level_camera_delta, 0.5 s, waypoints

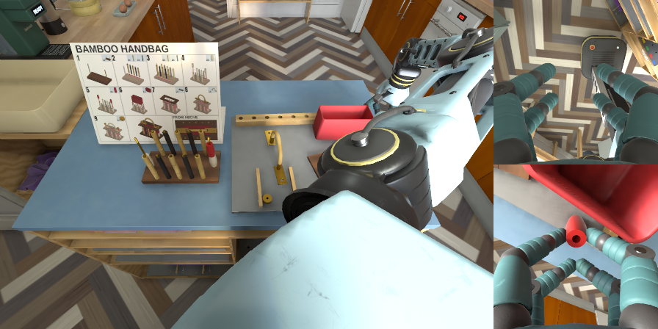R 441 511 563, 0 100 0, -56 0 83, 15, tips 18 -15 131, 19 16 131, -19 7 128, -19 -6 128. L -403 197 -104, 0 100 0, 63 0 77, 40, tips 19 28 131, 19 -28 131, -19 -28 131, -19 28 131. Base. Head -51 54. Camera 567, 0 81 58, 100 0 0

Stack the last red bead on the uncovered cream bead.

R502448501500483500485t500510496i500484494m500494497r500506498 L500500500500500500501t500499500i500501500m500501500r500499500 B500500500
